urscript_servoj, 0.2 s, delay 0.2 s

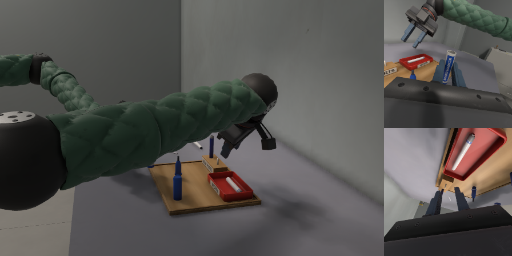R joints 90 30 -87 65 -59 70 85, 999 -92 107, 0 63 -77, -83 -43 -36, 32. L joints 90 42 -106 112 117 18 148, 801 -44 111, 49 -87 0, -87 -49 0, 18. Torso joints 458. Camera 645 -961 411, 27 93 -26, 96 -28 1
servoj([1.5634, 0.5198, -1.5116, 1.1310, -1.0225, 1.2304, 1.4913]) # right
rq_move(181) # right
servoj([1.5757, 0.7377, -1.8492, 1.9539, 2.0432, 0.3076, 2.5804]) # left
rq_move(213) # left
set_torso([0.458])

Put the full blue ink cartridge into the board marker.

servoj([1.6511, 0.3635, -1.5820, 1.0798, -1.2348, 1.3700, 0.9896]) # right
servoj([1.5765, 0.7380, -1.8498, 1.9548, 2.0444, 0.3082, 2.5793]) # left
rq_move(255) # left
